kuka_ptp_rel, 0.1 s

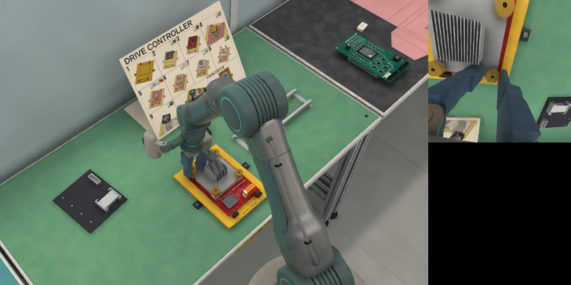R joints 8 37 109 10 35 -15, 552 -47 50, 1 10 -99, 3 99 10, 31. Torso joints 175. Base. Camera -120 407 1273, 46 -38 -80, -63 -78 1

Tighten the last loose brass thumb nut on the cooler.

PTP_REL {A1 -0.38, A2 0.17, A3 -0.62, A4 -1.98, A5 1.62, A6 -10.65}
GRIP(37.9)
